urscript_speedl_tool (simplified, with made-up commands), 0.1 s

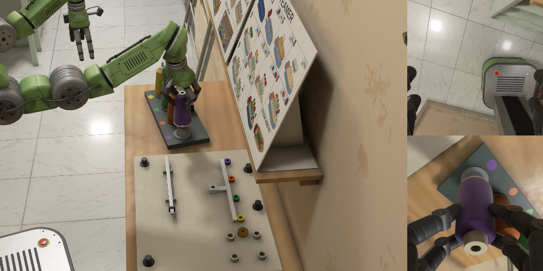R -51 988 1449, 9 97 23, -92 0 39, 27, tips 19 -21 146, 18 22 146, -18 20 145, -18 -19 145. L -423 1017 1823, 0 100 0, 38 0 -92, 126, tips 18 74 147, 18 -74 147, -18 -74 147, -18 74 147. Base. Camera 1144, 1 61 79, 100 -1 0

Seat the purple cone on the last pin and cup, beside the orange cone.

right: speedl(in_tool([0.030, 0.001, 0.114, 0.00, 0.00, 0.00]), a=5)
right: rq_move(230)
right: set_thumb([0.000, 0.000, 0.000])
right: set_index([0.000, 0.000, 0.000])
right: set_middle([0.000, 0.000, 0.000])
right: set_ring([0.000, 0.000, 0.000])
left: speedl(in_tool([0.000, 0.000, 0.000, 0.00, 0.00, 0.00]), a=5)
left: rq_move(0)
left: set_thumb([0.000, 0.000, 0.000])
left: set_index([0.000, 0.000, 0.000])
left: set_middle([0.000, 0.000, 0.000])
left: set_ring([0.000, 0.000, 0.000])
set_base([0.000, 0.000, 0.00])
